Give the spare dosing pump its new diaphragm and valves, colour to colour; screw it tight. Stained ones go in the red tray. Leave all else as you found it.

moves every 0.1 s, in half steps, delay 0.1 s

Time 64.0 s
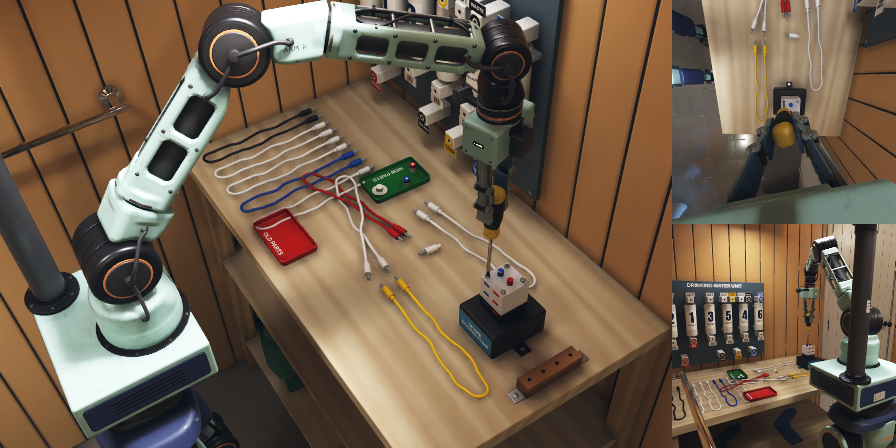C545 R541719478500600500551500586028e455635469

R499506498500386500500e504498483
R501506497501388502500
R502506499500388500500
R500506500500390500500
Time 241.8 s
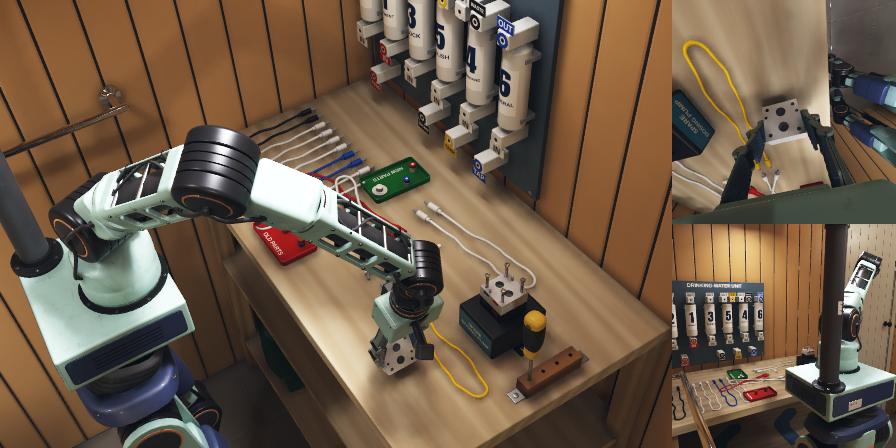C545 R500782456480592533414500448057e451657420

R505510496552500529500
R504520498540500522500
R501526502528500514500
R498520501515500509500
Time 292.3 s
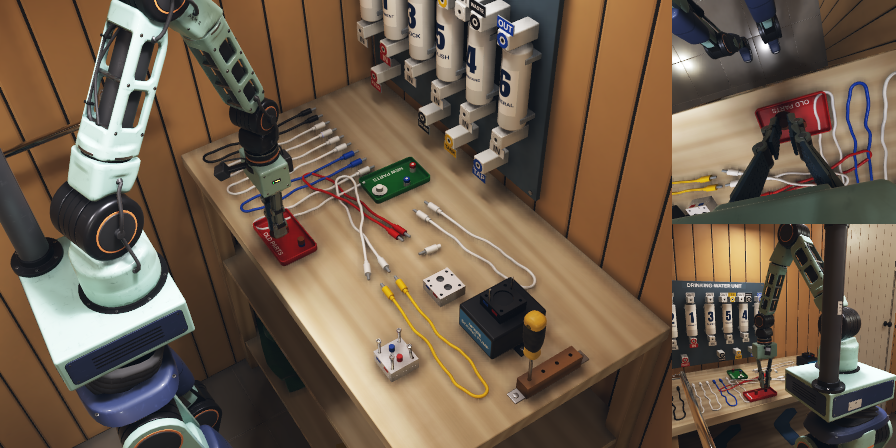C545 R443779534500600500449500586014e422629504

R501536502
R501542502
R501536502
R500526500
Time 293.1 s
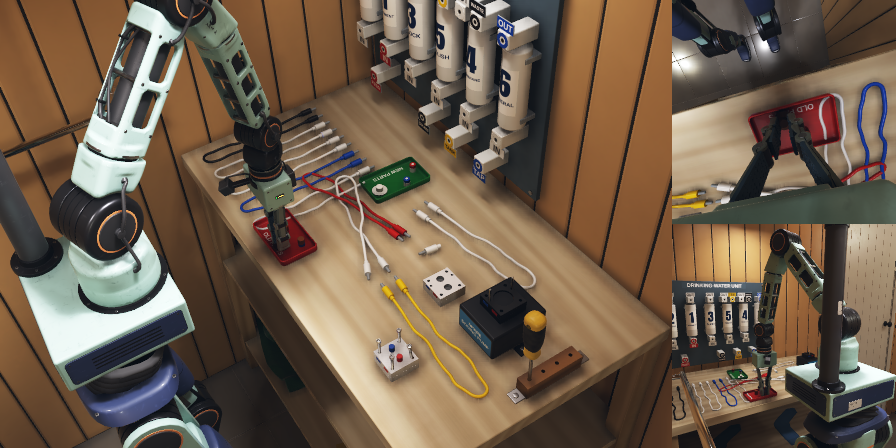C545 R443789534500600500449500586014e427635511

hold
hold
hold
hold
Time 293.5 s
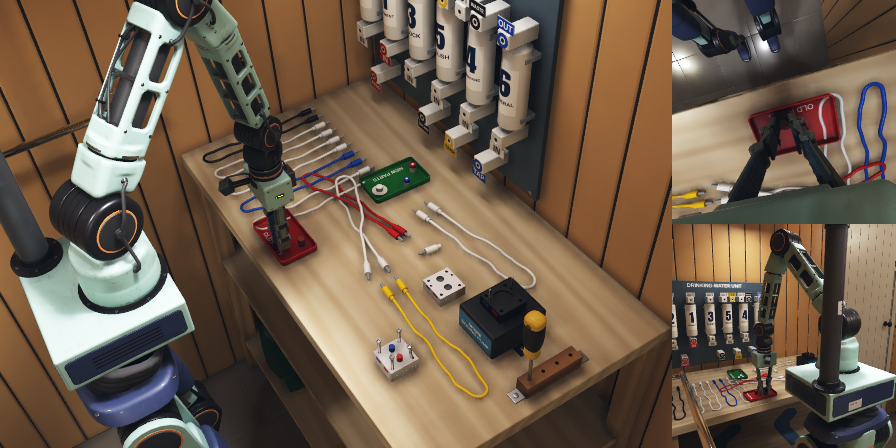C545 R443789534500600500449500586021e427635511

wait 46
R499492498
R500474500
R501440502
R507414506
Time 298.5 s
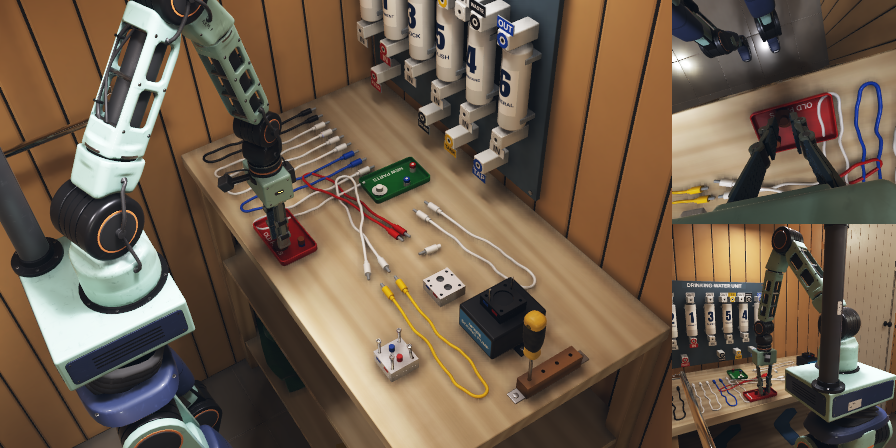C545 R443782535500600500449500586022e424631506

R529416520
R554432539498500501503
R574468555
R587500564
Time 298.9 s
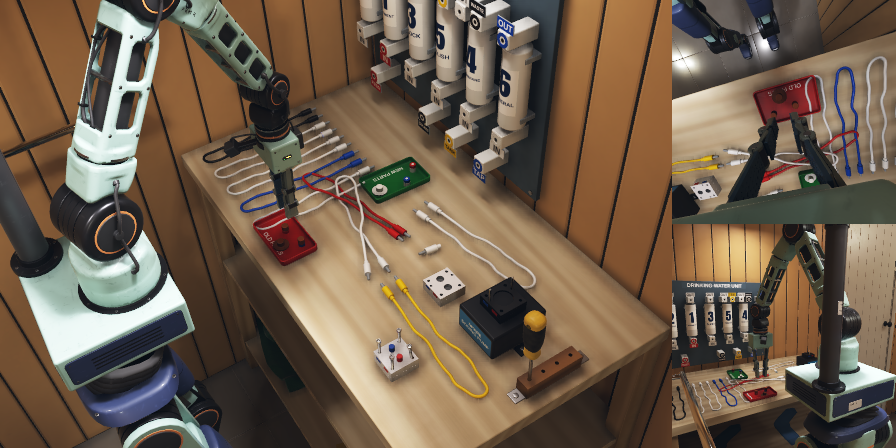C545 R453768542501600500449501586025e422627501

R592520564
R592524564
R589526563502500499500
R589526563
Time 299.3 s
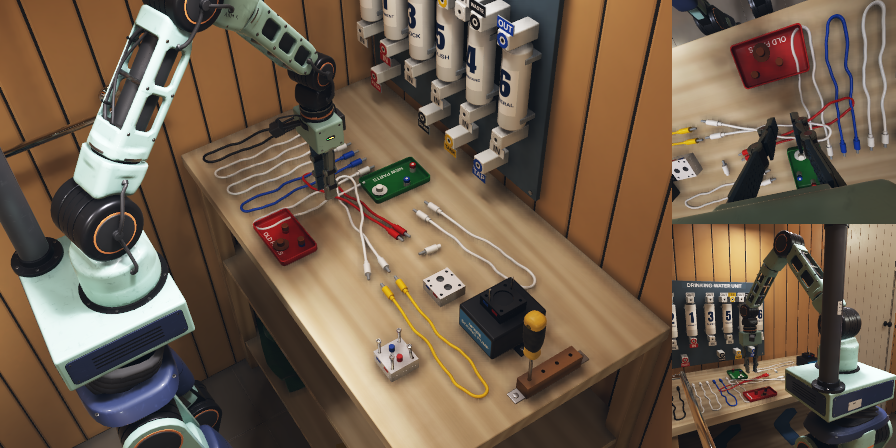C545 R473773557499600499449501586025e434639510

R590526565
R587526562
R574522553
R557516540
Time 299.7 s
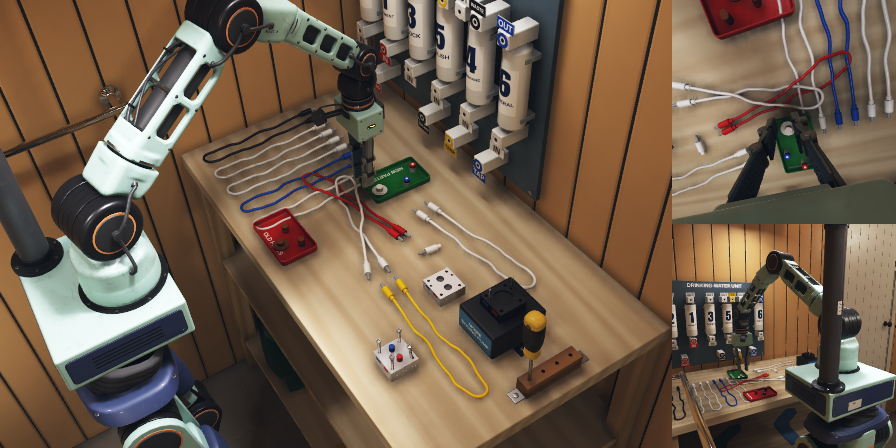C545 R491778570499600499449501586025e444655518

R531508521
hold
hold
hold
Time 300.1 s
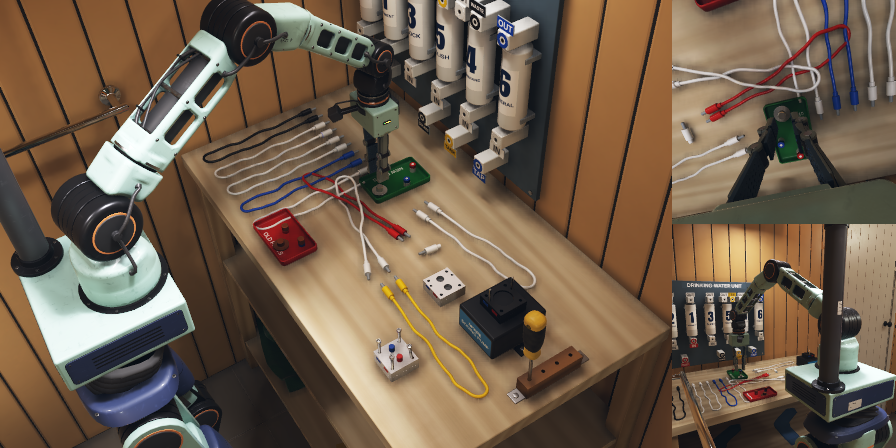C545 R495779573500600500449500586025e446658519

R501518497
R504534494
R504538494
R502534499
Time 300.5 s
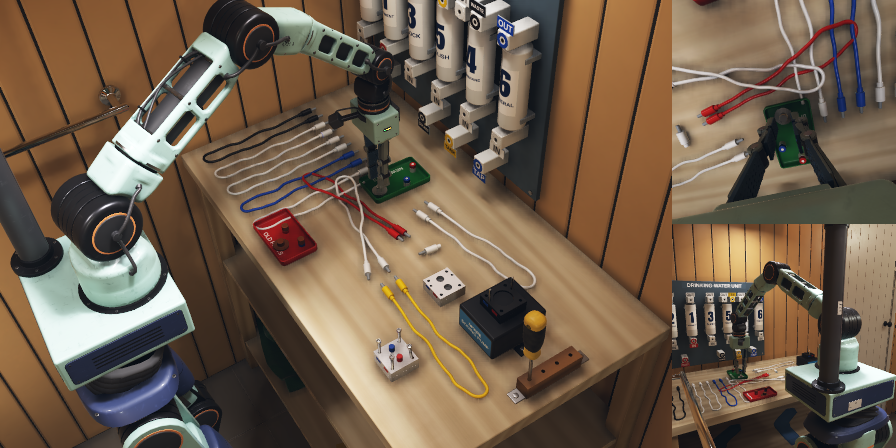C545 R495785572500600500449500586025e448661520

R500530500
R500524500
R500512500
R500508500500498500490
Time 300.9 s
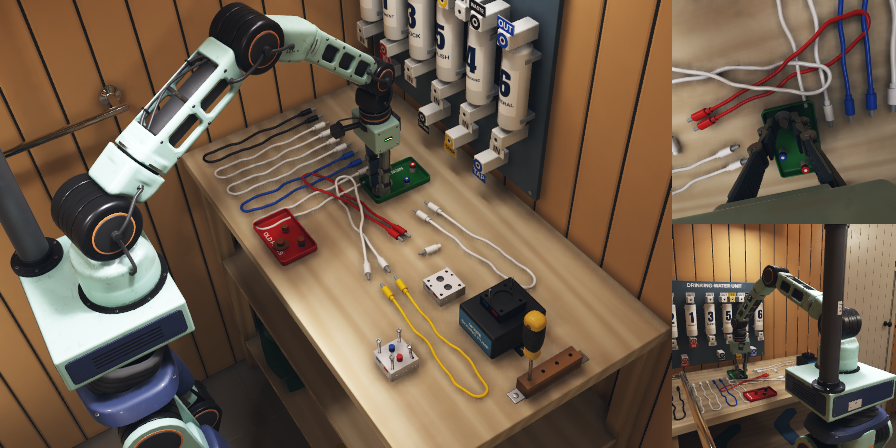C545 R495789572500600500449500586025e449664521

R500508500500498500490
R500508500500500500490
R497508499500500500482
hold
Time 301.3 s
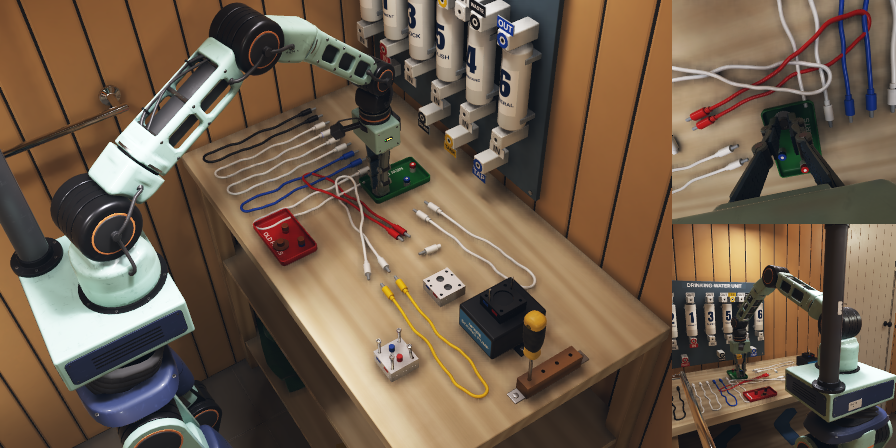C545 R495789572501600500449500586015e449664521

hold
hold
hold
hold
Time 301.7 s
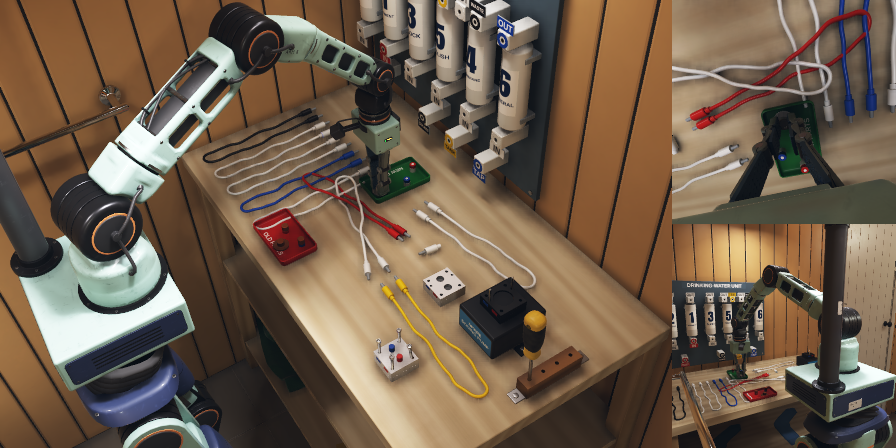C545 R495789572501600500448500586014e449664521

hold
R499482498
R501456493
R520440465
R537442431
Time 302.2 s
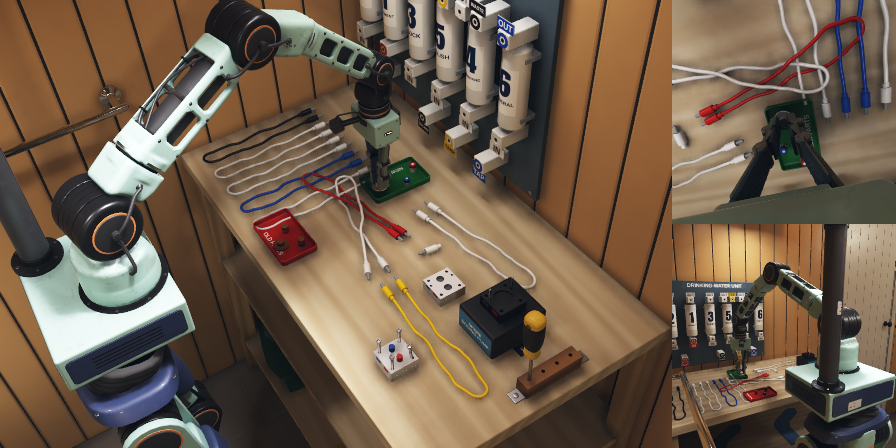C545 R496783571501600500448500586014e448661520

R549458408
R556468399
R555474397
R556472394
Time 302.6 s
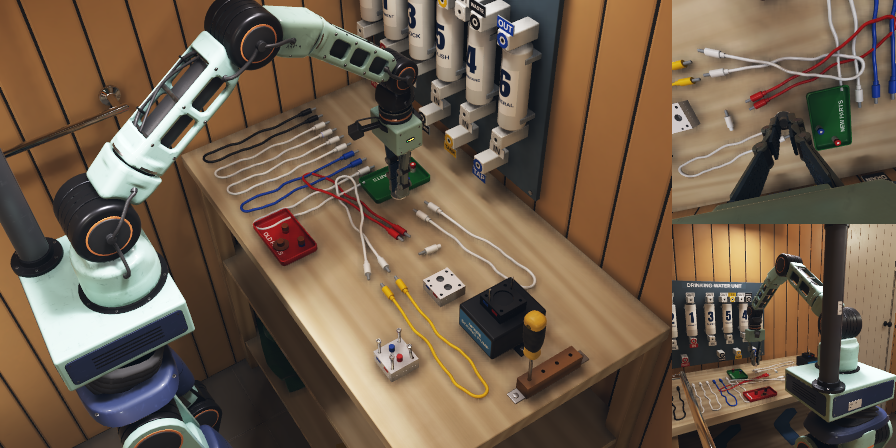C545 R509774548500600500448500586014e451651504

R556474394
R557474396
R557474396
R556474394
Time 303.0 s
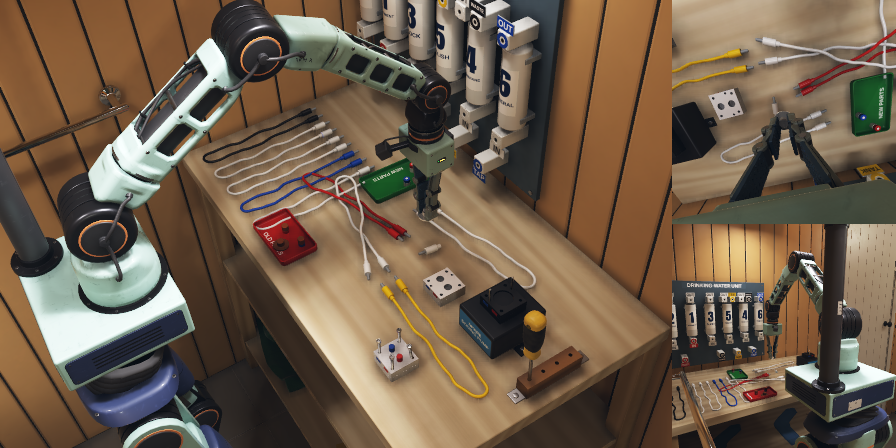C545 R522768524500600500448500586014e456649492

R557474396
R557474396
R559474395
R557476396
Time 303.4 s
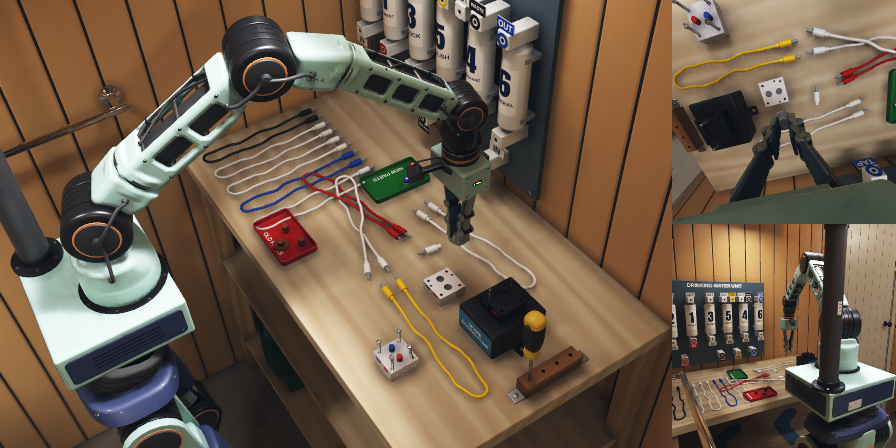C545 R533762504500600500448500586014e459649483

R557478396
R556480399
R546494416
R534506437
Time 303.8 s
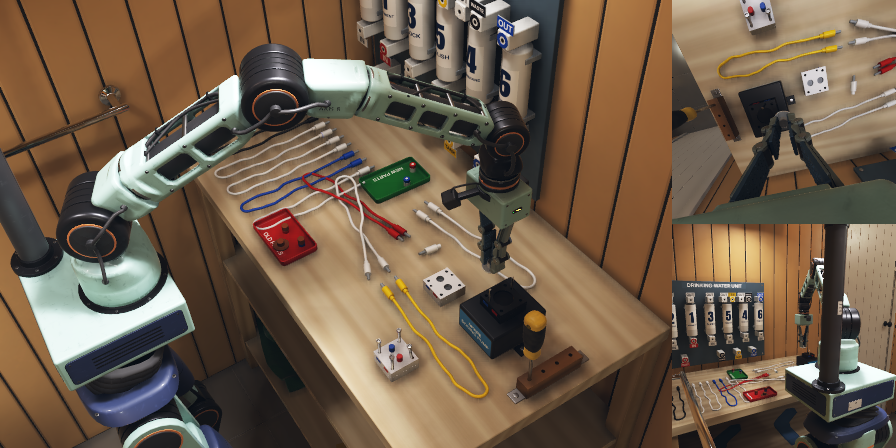C545 R547758480500600500448500586014e465656470

R517508469
hold
hold
hold
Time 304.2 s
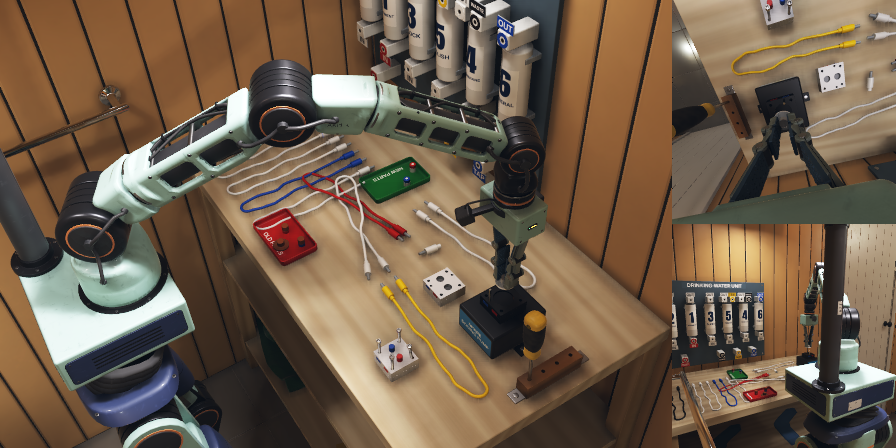C545 R549759476500600500448500586014e466658468

R502518499
R502536499
R500546500
R500540500
